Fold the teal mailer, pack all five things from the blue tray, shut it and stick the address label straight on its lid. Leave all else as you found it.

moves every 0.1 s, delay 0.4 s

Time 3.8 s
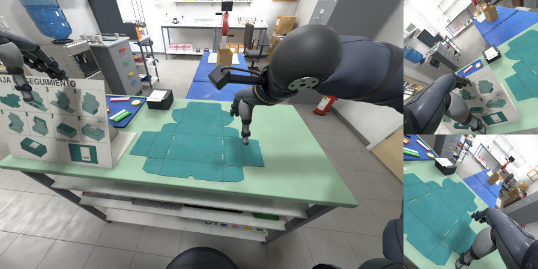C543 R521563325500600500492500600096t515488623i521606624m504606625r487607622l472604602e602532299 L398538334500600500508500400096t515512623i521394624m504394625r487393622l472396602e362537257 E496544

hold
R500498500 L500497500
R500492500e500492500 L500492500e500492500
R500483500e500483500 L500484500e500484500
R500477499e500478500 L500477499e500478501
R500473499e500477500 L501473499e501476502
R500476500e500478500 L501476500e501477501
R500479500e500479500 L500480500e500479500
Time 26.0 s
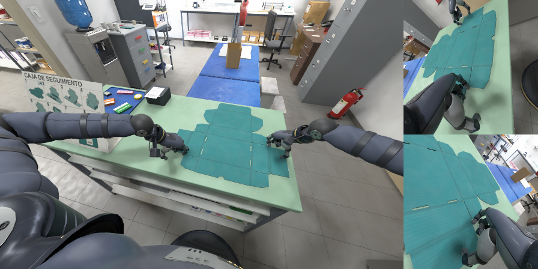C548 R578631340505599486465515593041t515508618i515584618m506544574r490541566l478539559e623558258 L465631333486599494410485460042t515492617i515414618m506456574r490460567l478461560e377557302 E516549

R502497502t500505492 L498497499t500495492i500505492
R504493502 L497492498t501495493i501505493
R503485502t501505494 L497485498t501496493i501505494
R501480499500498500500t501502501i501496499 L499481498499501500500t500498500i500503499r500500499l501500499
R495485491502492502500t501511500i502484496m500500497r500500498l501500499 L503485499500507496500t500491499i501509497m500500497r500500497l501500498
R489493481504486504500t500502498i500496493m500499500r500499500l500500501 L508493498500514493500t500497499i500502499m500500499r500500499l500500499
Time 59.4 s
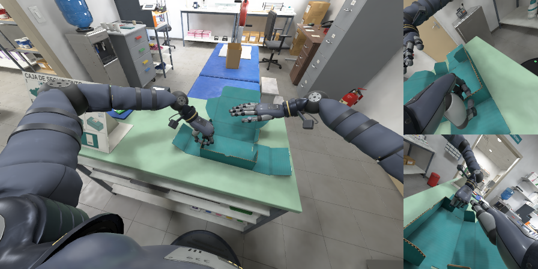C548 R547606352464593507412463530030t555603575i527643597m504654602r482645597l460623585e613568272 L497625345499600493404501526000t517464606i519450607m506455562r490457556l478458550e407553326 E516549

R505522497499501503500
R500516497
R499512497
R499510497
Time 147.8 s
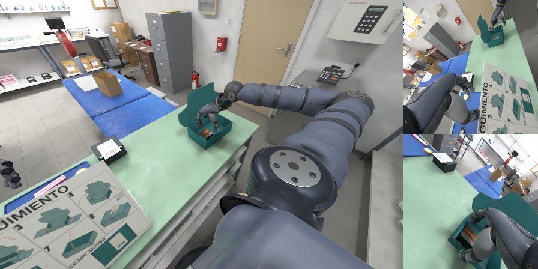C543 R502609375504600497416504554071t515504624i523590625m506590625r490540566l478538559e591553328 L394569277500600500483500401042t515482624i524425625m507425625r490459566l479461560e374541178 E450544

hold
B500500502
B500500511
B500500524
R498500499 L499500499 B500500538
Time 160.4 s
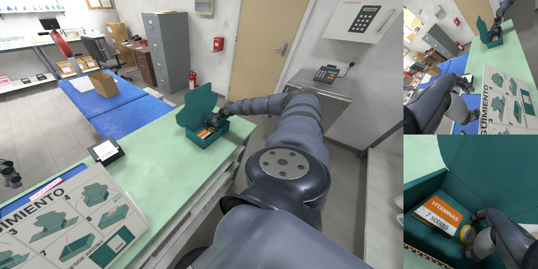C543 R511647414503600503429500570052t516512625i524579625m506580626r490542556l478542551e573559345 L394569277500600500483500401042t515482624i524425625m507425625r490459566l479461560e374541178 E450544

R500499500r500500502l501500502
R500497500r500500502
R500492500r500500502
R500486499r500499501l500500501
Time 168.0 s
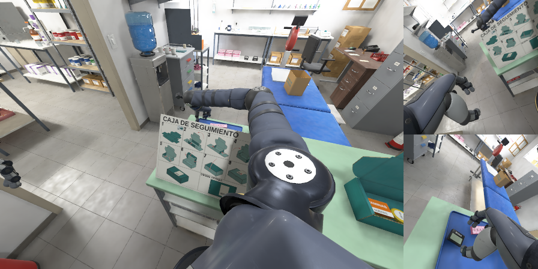C543 R494634420501600499560501580052t515513624i524580625m506580625r490540566l478539560e543564356 L394569277500600500483500401042t515482624i524425625m507425625r490459566l479461560e374541178 E450544

hold
hold
R499499500
hold
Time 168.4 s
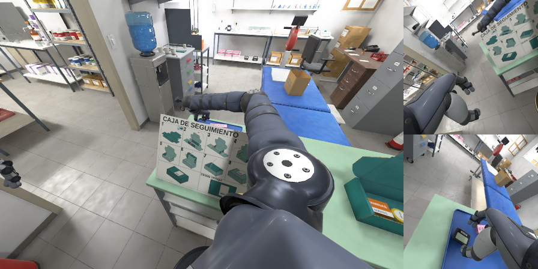C543 R493638421501600499560500580052t515513624i524580625m506580625r490540566l478539560e541566357 L394569277500600500483500401042t515482624i524425625m507425625r490459566l479461560e374541178 E450544

hold
hold
Re498496501
Re498492501
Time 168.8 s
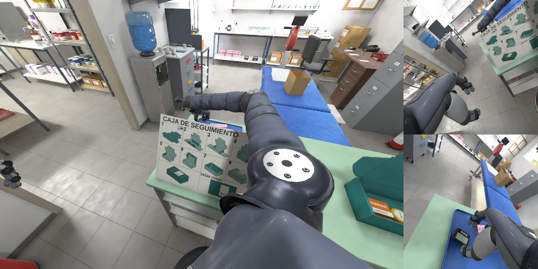C543 R493638421501600499560500580052t515513624i524580625m506580625r490540566l478539560e541566357 L394569277500600500483500401042t515482624i524425625m507425625r490459566l479461560e374541178 E450544

R499500500e497490501
Re495489502
Re495488502
hold
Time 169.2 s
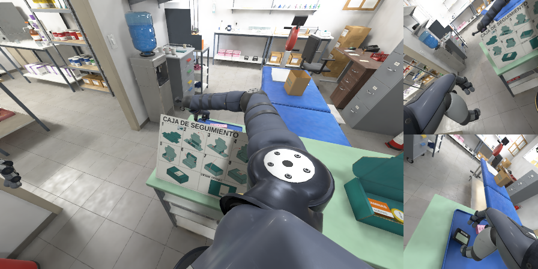C543 R493639421501600499560500580052t515513624i524580625m506580625r490540566l478539560e540565357 L394569277500600500483500401042t515482624i524425625m507425625r490459566l479461560e374541178 E450544

hold
hold
R500507499500501500500t500503500i500497500m500498500
R499514498t500505500i500495500m500495500
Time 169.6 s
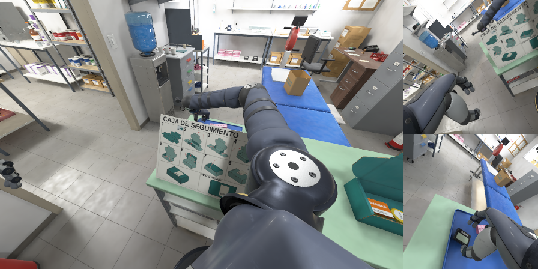C543 R492638421501600500560500580052t515513624i524580625m506580625r490540566l478539560e539560358 L394569277500600500483500401042t515482624i524425625m507425625r490459566l479461560e374541178 E450544

R498516499t500505500i500495500
R499514500499500500500t500505500i500495500m500495500
R500510500t500504500i500495500m500495500
R500506500t500504500i500495500m500495500
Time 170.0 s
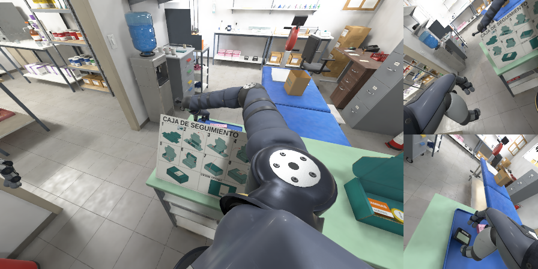C543 R492641421501600500561500579049t515514624i524579626m506579625r490540566l478539560e538560358 L394569277500600500483500401042t515482624i524425625m507425625r490459566l479461560e374541178 E450544

R501503499t500504500i500494500m500495500
Rt500504500i500494500m500495500
Rt500504500i500494500m500495500
Ri500498499m500499499
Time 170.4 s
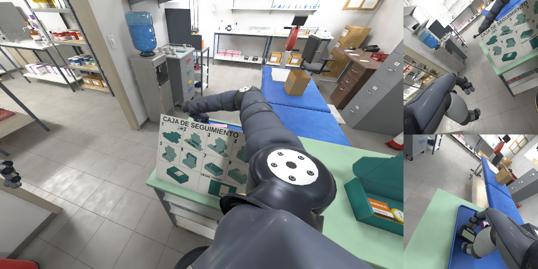C543 R492646420501600498561501579037t515520624i524572626m506572625r490540566l478539560e536563358 L394569277500600500483500401042t515482624i524425625m507425625r490459566l479461560e374541178 E450544

Rt501512497i499495498m500497498r500500498l501500498
R500499500t502519495i499492497m500493497r500500497
R500487500t502521494i499490497m499491497r500500497l501500497e504492500
R501473500i499489497m499490497r500500497e508484500
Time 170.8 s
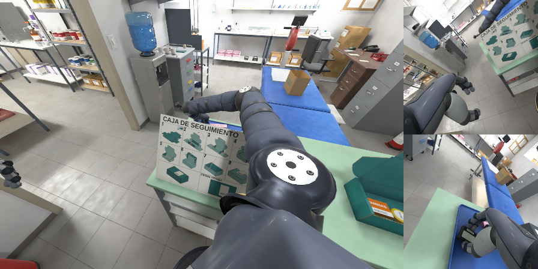C543 R492646420501600499561500579031t515522625i524567626m506568626r490540566l478539560e536563358 L394569277500600500483500401042t515482624i524425625m507425625r490459566l479461560e374541178 E450544

R505459497500499500500r500500497l501500497
R510452493500496500500r500500497
R511460484500486500500r500500497l500500498
R509472476499477500500r500500497l500500498
R507482473499472500500
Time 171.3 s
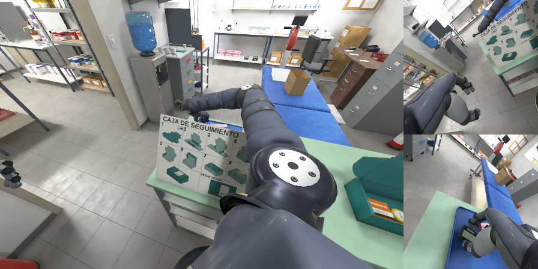C543 R492641420501600499561500579029t515524624i524568625m506568625r490540563l479539557e537560358 L394569277500600500483500401042t515482624i524425625m507425625r490459566l479461560e374541178 E450544

R505487473499471500500r500501498l500501498
R505489472498471500500
R505489472498471501500
R505489472498471501500r499501499l500501499
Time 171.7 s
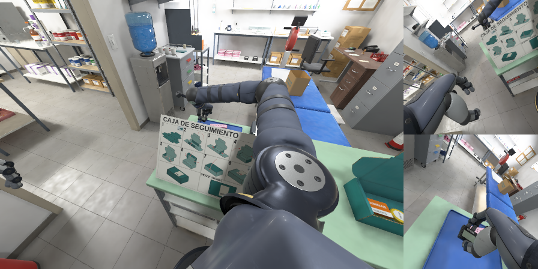C543 R496624414501600499544500590029t515524624i524568625m506568625r490540559l479540554e554555354 L394569277500600500483500401042t515482624i524425625m507425625r490459566l479461560e374541178 E450544

R505489472499471500500
R505489472499471501500
R505490472498471501500r500502499l500501499e527507475
R505489473498470500500e524509477
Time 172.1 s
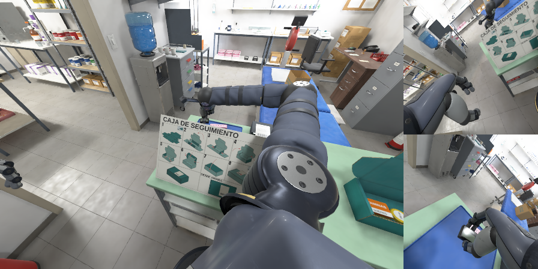C543 R499619402502600498501502600029t515524624i524568625m506568625r491541557l479540552e571555346 L394569277500600500483500401042t515482624i524425625m507425625r490459566l479461560e374541178 E450544

R505489473499471500500
R505490474499473500500
R505491476498475500500
R503493480498479501500
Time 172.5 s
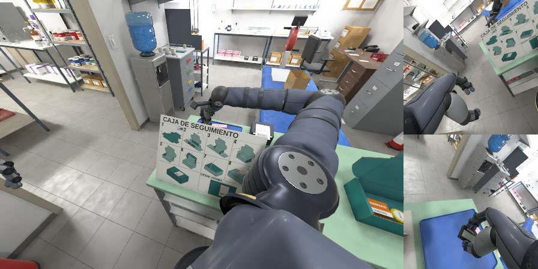C543 R501614389503600497458504591029t515524624i524568625m506568625r490542556l478542551e584556336 L394569277500600500483500401042t515482624i524425625m507425625r490459566l479461560e374541178 E450544

R502495486499484500500
R501497493499491500500
hold
hold
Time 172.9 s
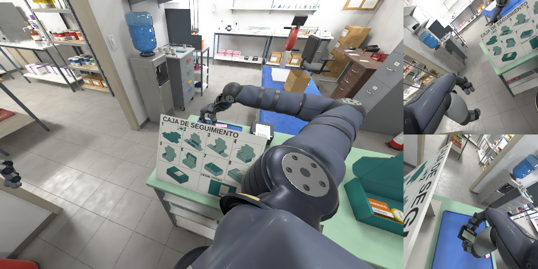C543 R503609378504600498425505566029t515524624i524568625m506568625r490543556l478542551e591558328 L394569277500600500483500401042t515482624i524425625m507425625r490459566l479461560e374541178 E450544

hold
B500500496
B500500488
R501500500 B500500478
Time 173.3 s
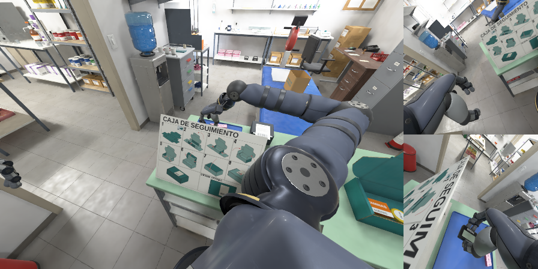C543 R504608374504600497416505553029t515524624i524568625m506568625r490543556l478542551e593559326 L394569277500600500483500401042t515482624i524425625m507425625r490459566l479461560e374541178 E450544

R502500500 L501500501 B500500469
B500500460
B500500453
R501500500 B500500446
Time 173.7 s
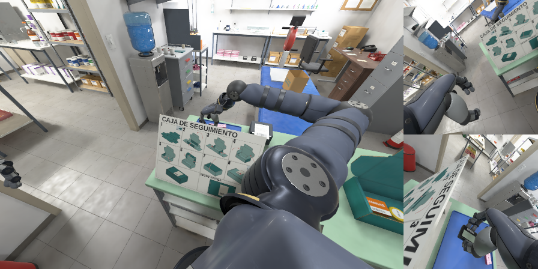C543 R504608374504600497416505554029t515524624i524568625m506568625r490543556l478542551e593559326 L394569277500600500483500401042t515482624i524425625m507425625r490459566l479461560e375541178 E450544

B500500440
R501500500 L501500501 B500500434
B500500429
R501500500 B500500425
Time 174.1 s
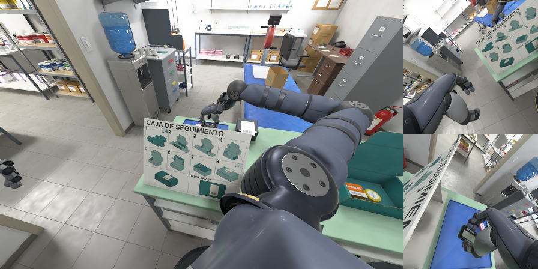C543 R504608374504600497416505554029t515524624i524568625m506568625r490543556l478542551e593559326 L394569277500600500483500401042t515482624i524425625m507425625r490459566l479461560e374541178 E450544

B500500422
B500500420
B500500419
B500500420
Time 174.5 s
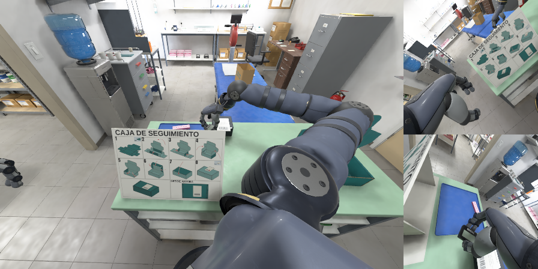C543 R504608374504600497416505554029t515524624i524568625m506568625r490543556l478542551e593559325 L394569278500600500483500401042t515482624i524425625m507425625r490459566l479461560e374541179 E450544

B500500421
B500500423
B500500426
B500500430
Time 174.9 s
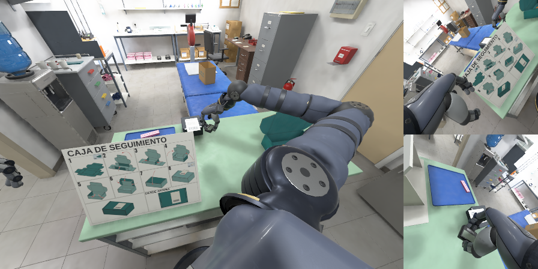C543 R504608374504600497416505554029t515524624i524568625m506568625r490543556l478542551e593559325 L394569278500600500483500401042t515482624i524425625m507425625r490459566l479461560e374541179 E450544

B500500435
B500500441
B500500448
B500500455
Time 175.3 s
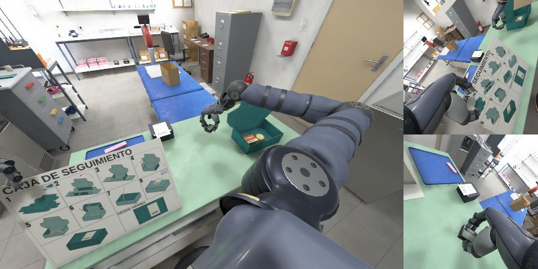C543 R504608374504600497416505554029t515524624i524568625m506568625r490543556l478542551e593559325 L394569278500600500483500401042t515482624i524425625m507425625r490459566l479461560e374541178 E450544

B500500463
L499500498 B500500472
R499499500 B500500480
R498499499 B500500489
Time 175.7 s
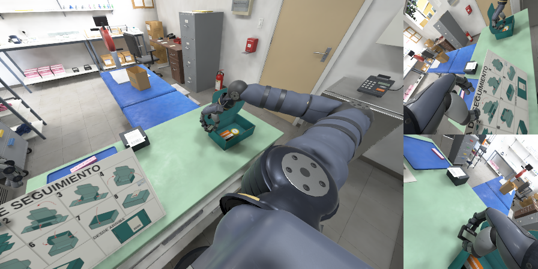C543 R504608374504600497416505554029t515524624i524568625m506568625r490543556l478542551e593559325 L394569278500600500483500401042t515482624i524425625m507425625r490459566l479461560e374541178 E450544

R498500499 L499500499
Rt500519495i498489497m500491497
hold
hold
